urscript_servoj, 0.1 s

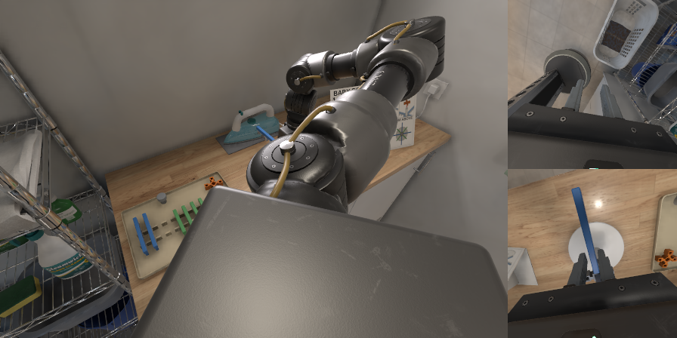R joints 71 120 -98 105 -65 3 117, 109 -693 1077, 0 0 -100, 66 75 0, 21. L joints 88 26 -114 128 -71 -16 69, 372 189 1024, 0 0 -100, 87 -50 0, 32. Torso joints 928. Head -74 46. Camera 73 -78 1625, 19 -67 -72, -96 -28 0
servoj([1.2471, 2.0910, -1.7037, 1.8409, -1.1301, 0.0502, 2.0402]) # right
rq_move(206) # right
servoj([1.5359, 0.4613, -1.9885, 2.2351, -1.2413, -0.2849, 1.2111]) # left
rq_move(181) # left
set_torso([0.928])
set_head([-1.2912, 0.8006])

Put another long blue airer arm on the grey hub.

servoj([1.2327, 2.1034, -1.6335, 1.8898, -1.1814, 0.0566, 2.0603]) # right
servoj([1.5359, 0.4622, -1.9885, 2.2346, -1.2409, -0.2847, 1.2098]) # left
set_head([-1.2899, 0.8007])
